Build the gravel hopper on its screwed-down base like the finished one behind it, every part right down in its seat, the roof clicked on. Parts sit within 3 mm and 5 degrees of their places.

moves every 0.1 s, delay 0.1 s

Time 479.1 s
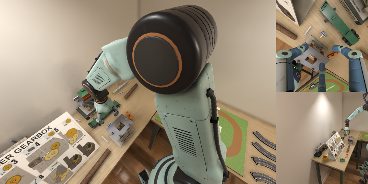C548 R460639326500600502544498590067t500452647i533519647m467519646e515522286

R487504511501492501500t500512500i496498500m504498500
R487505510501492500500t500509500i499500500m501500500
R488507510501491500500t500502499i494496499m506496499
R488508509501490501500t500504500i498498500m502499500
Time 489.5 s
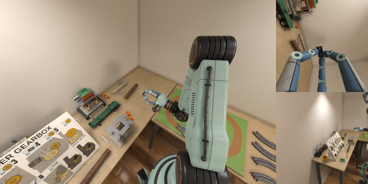C548 R516631362420499560539423550013t500480646i507505645m487507645e560545327

B495511500
B493516500
B491520500
B489524500
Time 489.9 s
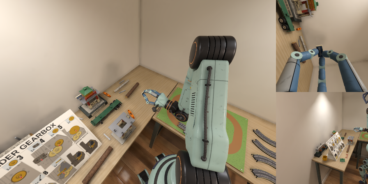C548 R516631362420499560539423551013t500480646i507505645m487507645e560545326

B487527500
B486530500
B485532499
B484534499
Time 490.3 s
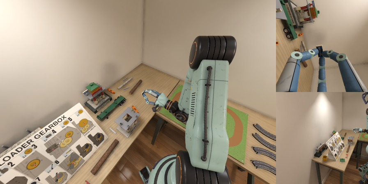C548 R516631362420499560539423551013t500480646i507505645m487507645e560545327

B483536500
B483537500
B483537500
B483538500
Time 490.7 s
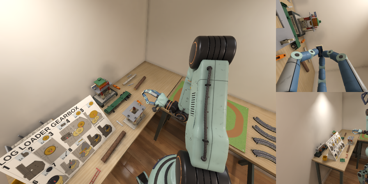C548 R516630362420499560539423550013t500480646i507505645m487507645e561545328

B483538500
B483536500
B484534500
B485532499
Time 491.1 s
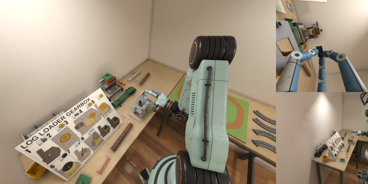C548 R517630362420499560539423550013t500480646i507505645m487507645e562545328

B486529499
B488526500
B490523500
B491519500
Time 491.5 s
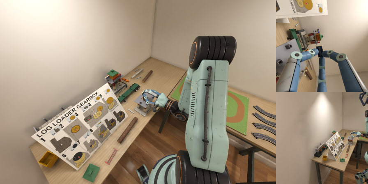C548 R517630362420499560539423550013t500480646i507505645m487507645e560545327

B493515500
B495510500
B497506500
hold
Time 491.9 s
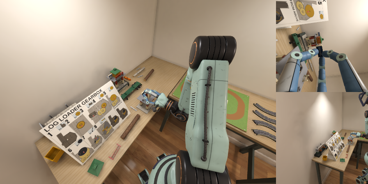C548 R517630362420499560539423550013t500480646i507505645m487507645e560545327

hold
R502508502
R503516502
R502518502500500501500
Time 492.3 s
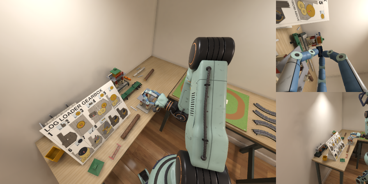C548 R517633362420499560539423550013t500480646i507505645m487507645e560546328

R501516501
R500509500
hold
hold
